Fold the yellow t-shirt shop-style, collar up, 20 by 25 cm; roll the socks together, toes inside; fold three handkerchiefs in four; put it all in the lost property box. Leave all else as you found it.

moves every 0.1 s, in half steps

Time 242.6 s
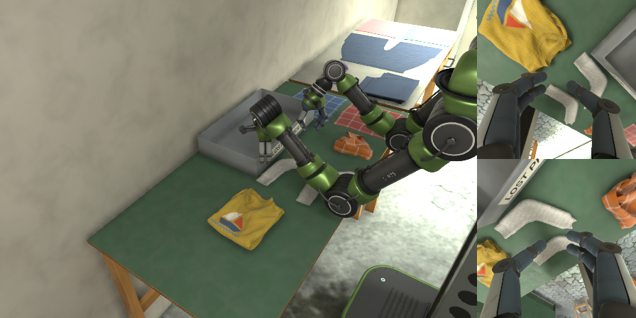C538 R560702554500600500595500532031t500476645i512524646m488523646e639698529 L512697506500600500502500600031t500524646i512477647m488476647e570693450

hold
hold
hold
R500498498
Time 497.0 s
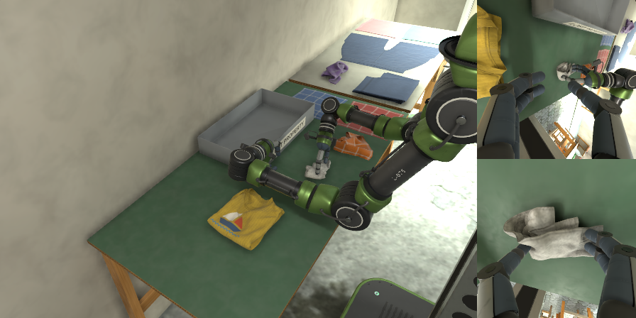C538 R571743545493598483539518590081t500452646i512550647m488551647e645680511 L521705508538574555545433560035t500527646i512474646m488475647e567676423

R499500490506494499500t500510500i500491500m500490500
R501500492504492499500i500493500m500493500
Rt500505500i500494500m500494500
Ri500495500
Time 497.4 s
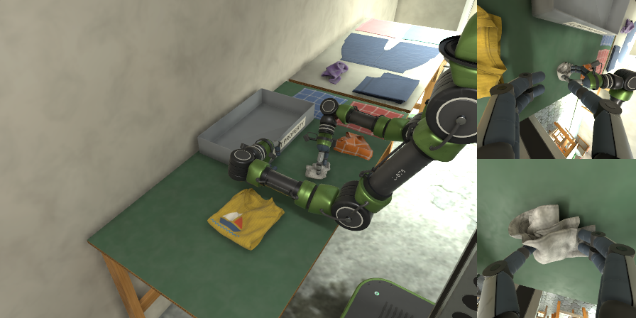C538 R571744543494599485535516592062t500461646i512540647m488541647e645680511 L521705508538574555545433560035t500527646i512474646m488475647e567676423

R502498500500498500500m500496500
Rt500502500i500497500m500497500
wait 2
Ri500498500m500499500
Rm500499500
hold
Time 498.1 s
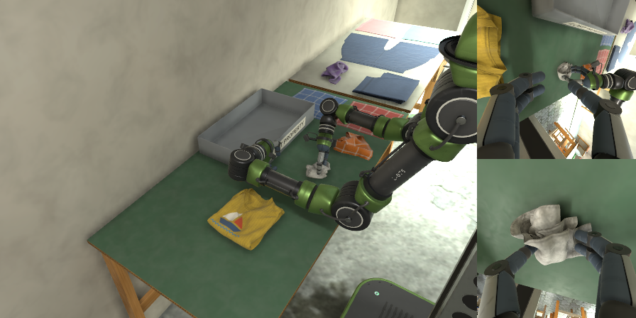C538 R571744544494599485534516593055t500464646i512536647m488536647e645680511 L521705508538574555545433560035t500527646i512474646m488475647e567676423

R502490498t500498500i500502500m500502500
R502476498t500488501i500512501m500512501
R502460498t500477501i500523501m500523501
R502448498t500475500i500525500m500524500
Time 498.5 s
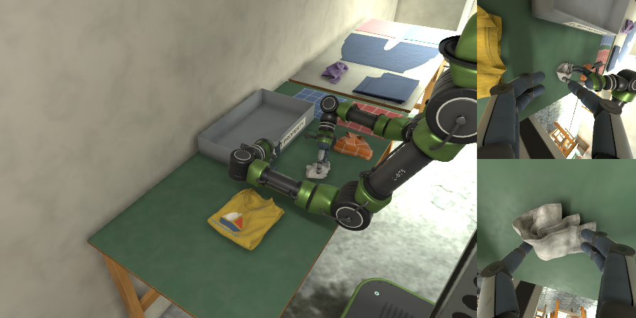C538 R571741543494599485534516593075t500453647i512545648m488546648e645681510 L521705508538574555545433560035t500527646i512474646m488475647e567676423

R500446498502506500500
R499454496504518499500
R498462496506528497500t500497499i500503499m500503499
R498468496508534497500
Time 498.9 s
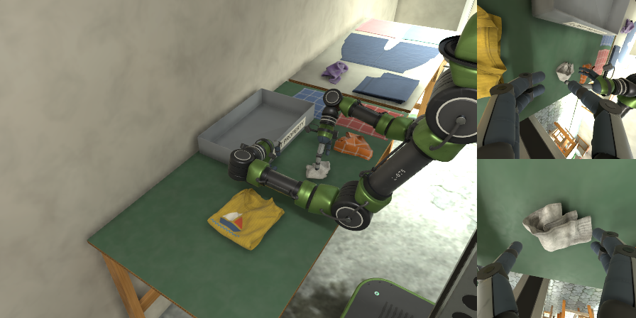C538 R571733543493599488541514590109t500436646i512562647m488562647e647681509 L521705508538574555545433560035t500527646i512474646m488475647e567676423

R496470497508536497500
R497472494508538497500
R497474494508538499500
R497476494508538499500
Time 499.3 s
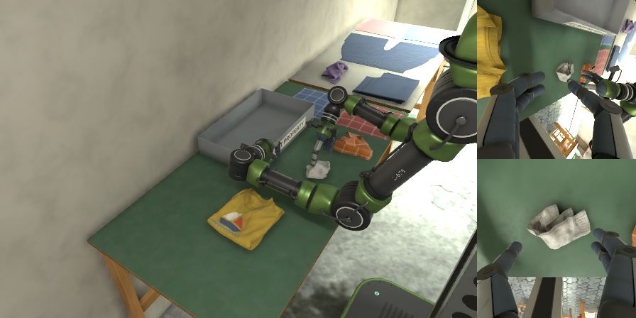C538 R570728543493600494561509579110t500436645i512563647m488563647e650682505 L521705508538574555545433560035t500527646i512474646m488475647e567676423

R498480496508538499500
R498482496510536497500
R498486496510536497500
R498488496510536497500
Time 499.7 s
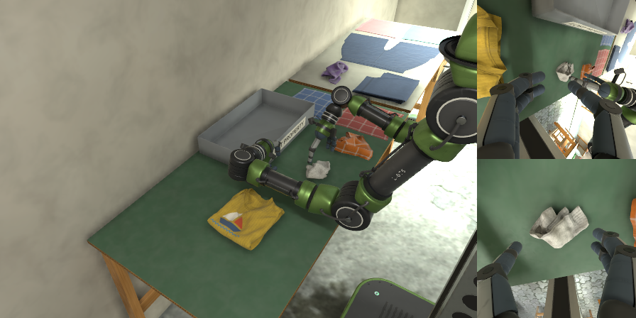C538 R569725542494600500576504565110t500436645i512563647m488563647e653683502 L521705508538574555545433560035t500527646i512474646m488475647e567676423

R498492496506538499500
R500496498504540501500
R500498498501542504500
R500500498501544504500
